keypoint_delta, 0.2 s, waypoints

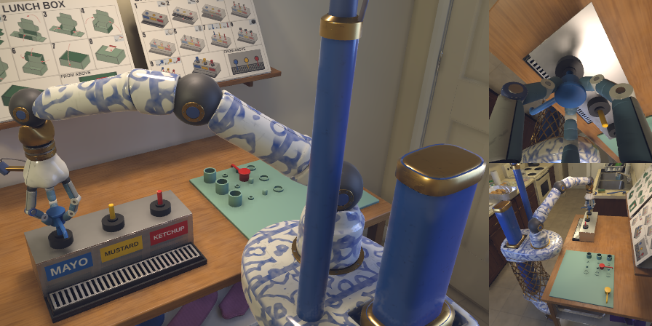R -400 603 871, 2 100 2, 54 -3 84, 25, tips 0 -21 145, 17 10 145, -18 11 145. Base. Camera 790, 1 47 88, 100 -2 0

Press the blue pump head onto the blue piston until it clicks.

R500507500508500513492501488t500525486i467481475m533481475 B500500500
